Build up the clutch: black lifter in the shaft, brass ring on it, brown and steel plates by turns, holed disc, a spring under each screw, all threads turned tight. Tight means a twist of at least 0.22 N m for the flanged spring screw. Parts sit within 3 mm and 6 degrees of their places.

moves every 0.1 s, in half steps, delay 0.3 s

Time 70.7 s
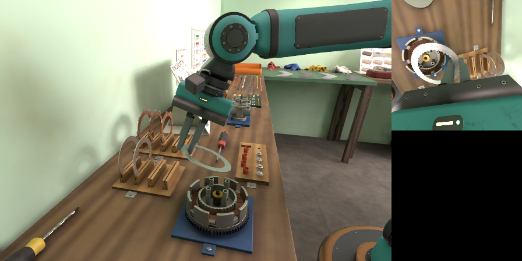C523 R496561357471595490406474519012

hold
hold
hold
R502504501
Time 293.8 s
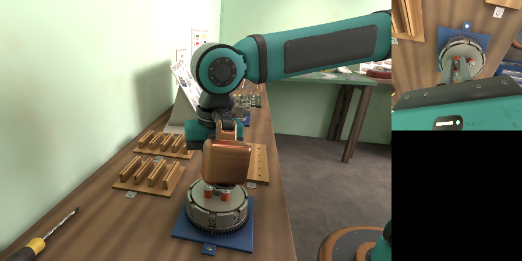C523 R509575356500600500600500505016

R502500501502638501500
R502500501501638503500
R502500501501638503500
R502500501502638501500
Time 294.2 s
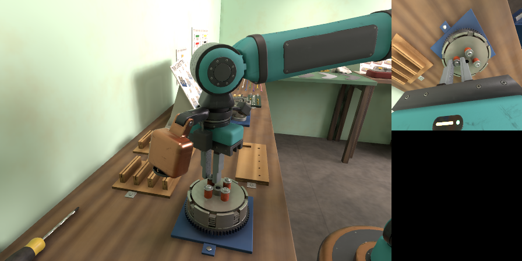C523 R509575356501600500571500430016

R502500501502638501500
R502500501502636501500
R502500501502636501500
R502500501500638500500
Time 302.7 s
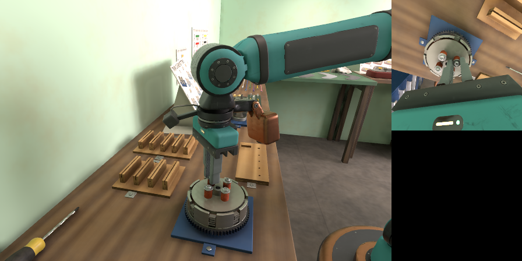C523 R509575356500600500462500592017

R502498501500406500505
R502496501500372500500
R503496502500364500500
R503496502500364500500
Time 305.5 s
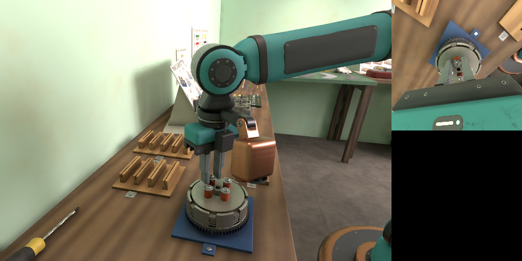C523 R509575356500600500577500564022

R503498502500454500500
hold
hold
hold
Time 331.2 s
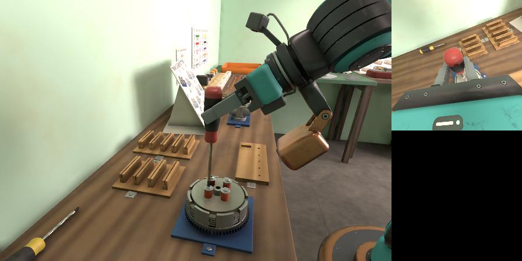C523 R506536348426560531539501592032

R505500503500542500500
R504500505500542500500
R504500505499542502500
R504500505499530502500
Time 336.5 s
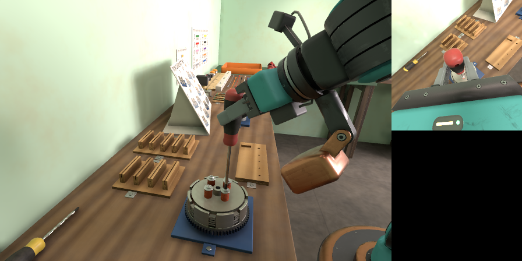C523 R515536346447561559575500566033

R504470519499478502500
R506476535499464502500
R507486542499454502500
R506498539502460501500
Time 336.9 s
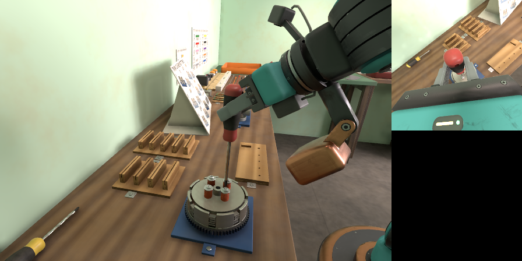C523 R515534347443561555569500573033

R505504527502474501500
R504506512
R501502506
hold
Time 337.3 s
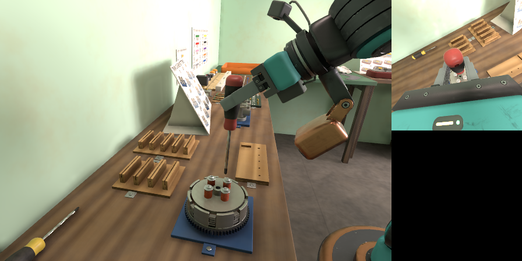C523 R515532354431561539550500587033

hold
R509500501
R516504501
R516510501
R509514501
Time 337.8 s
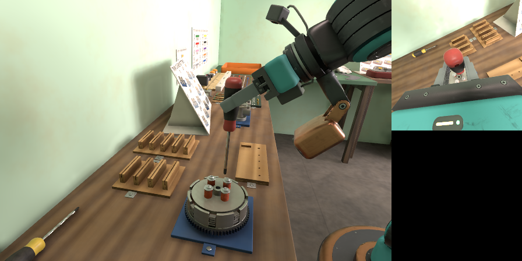C523 R515533355430560538547500588033

R503512502
R502508501
R503504502
R503504502
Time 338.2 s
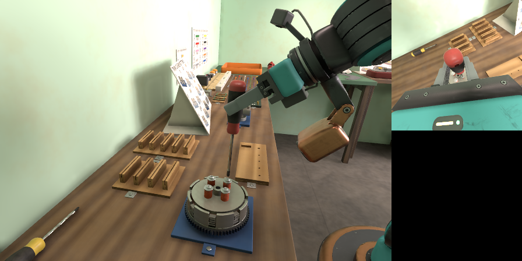C523 R517535355430560538547500588033

hold
hold
hold
R502502501501516498500
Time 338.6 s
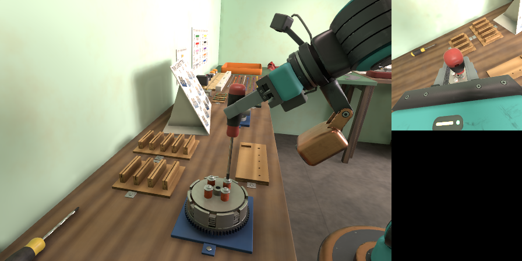C523 R517536355429560538547501588033

R503502502501532498500
R503502502501544498500
R503502502501548498500
R505500503500548500500
R505500503500546500500
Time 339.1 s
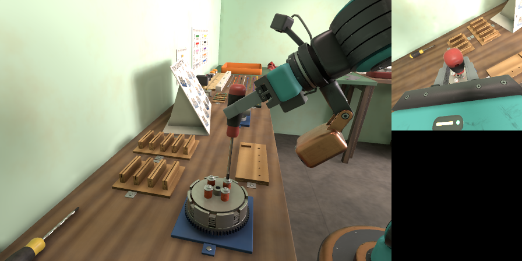C523 R517536355433560543554500584033

R505500503499534502500
hold
hold
hold
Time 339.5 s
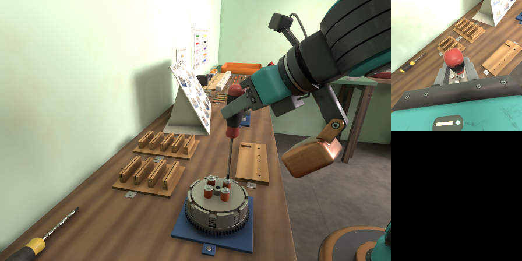C523 R517536355447561560575499567033

hold
R501500503500494500500
R501498503500484500500
R501490503500482500500
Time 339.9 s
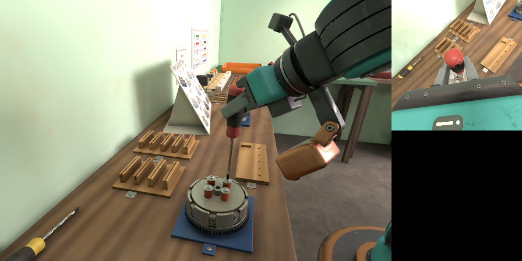C523 R518536355451561563579500562033

R501480503
R492472505499486502500
R481472507499476502500
R465478511499462502500
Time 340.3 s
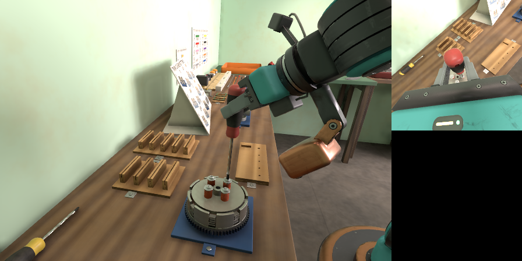C523 R517536355447561559575500567033

R455486512500454500500
R459498509500460500500
R469504504502474501500
R485506502
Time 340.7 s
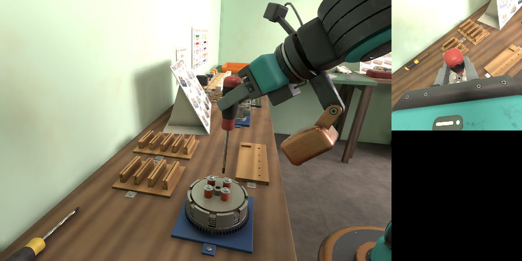C523 R514532356440561552565500576033

R494502501502496501500
R501498503500498500500
hold
hold
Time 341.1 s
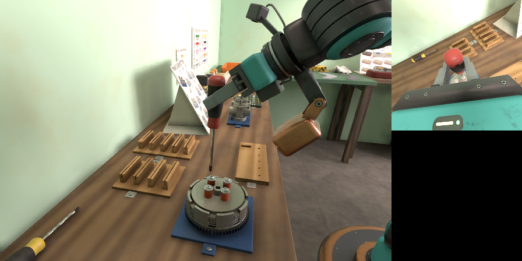C523 R507533357431561540550500586033

R510500499
R514506500
R514510500
R509512501
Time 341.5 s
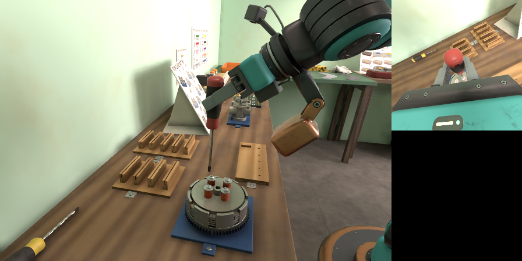C523 R507533357431561540549500587033

R504512500
R502508501
R502504501
R503502502
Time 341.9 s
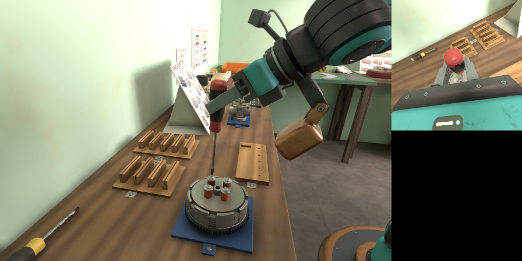C523 R509535357431561540549500587033

hold
hold
hold
R503502502499516497500
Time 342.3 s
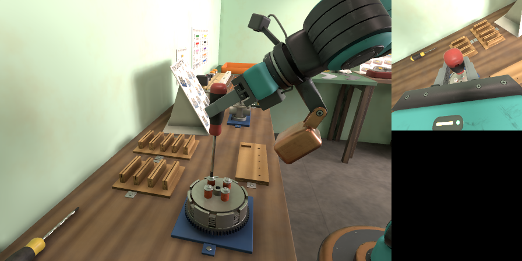C523 R509536357431560540550500587033

R503502502501534498500
R503502502501548498500
R504500500501550498500
R505500503500550500500
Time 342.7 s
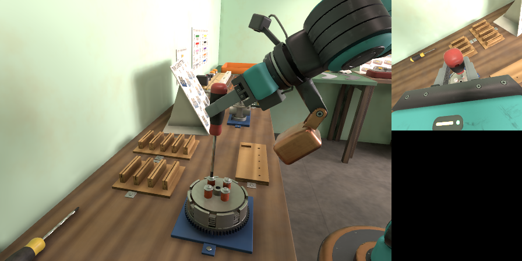C523 R509536357432560542553501585033

R505500503499548502500
R505500503499536502500
hold
hold
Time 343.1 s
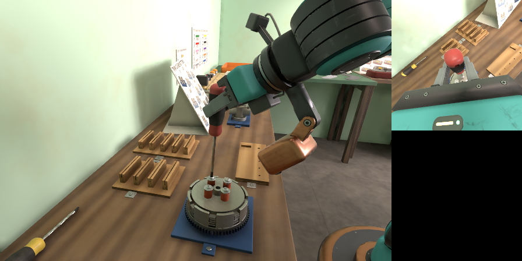C523 R509536357448561560575499566033

hold
hold
R502500504500496500500
R502498504500486500500
R503486507500486500500
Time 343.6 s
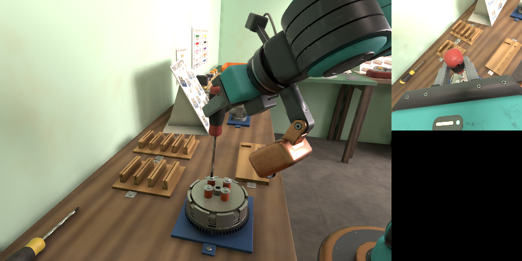C523 R509536356453561564581500559033

R502474511
R503472537494504498500
R502484568482514495500
R501504607467524489500
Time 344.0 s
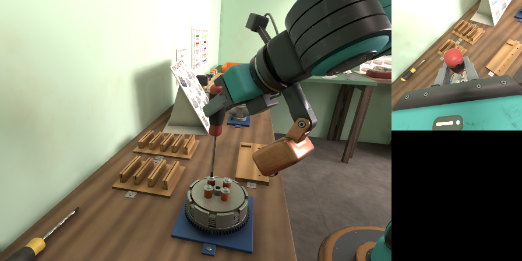C523 R509536357450561561578501563033

R498520631454530483500
R499536644446534480500
R501544645443534481500
R507554642442532483500
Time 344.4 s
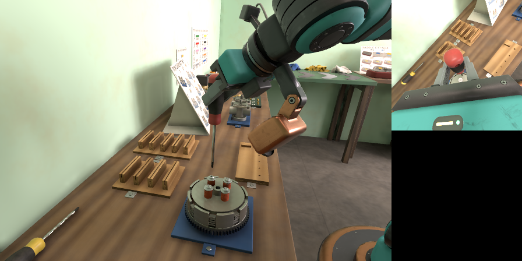C523 R509534367455568558581503558033

R512560638443532485500
R520566633442532487500
R525572629442532487500
R530580621439530488500
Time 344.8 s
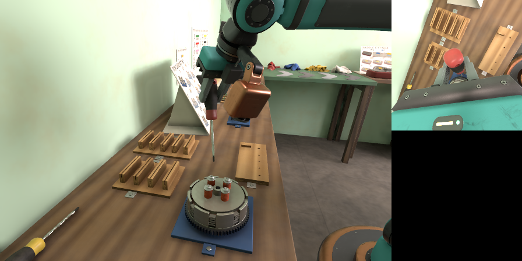C523 R508541392475589539592509539033

R533586616438530489500
R539592607439530492500
R543596600438530494500
R546606588438532494500
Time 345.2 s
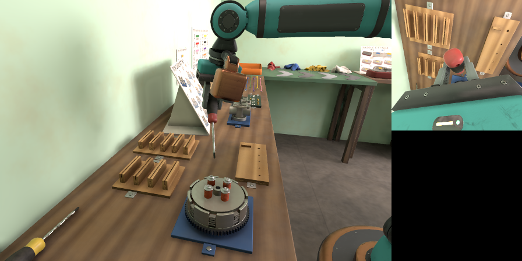C523 R512554414487599508598511516033

R547608579437532495500
R544608566445528494500
R538598552455524493500
R525576532473514495500
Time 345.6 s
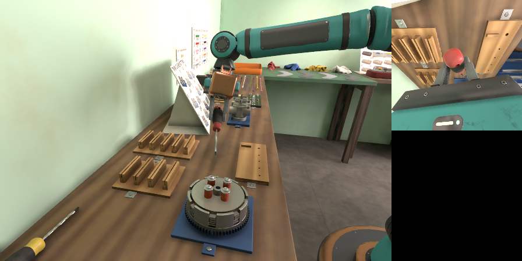C523 R518572432490595472599509494033

R514554516
R505530503498502499500
R504518498
R501508498
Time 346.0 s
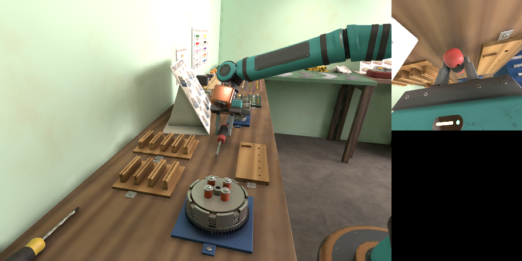C523 R525590443487583446597500477033

R501504498
hold
hold
R501502498500500500510
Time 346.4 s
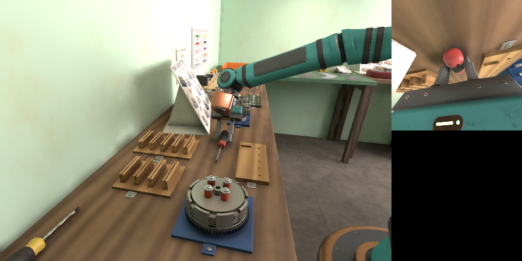C523 R526594443487583446597500476033

R501502498500500500504
hold
hold
R501496498502500501505
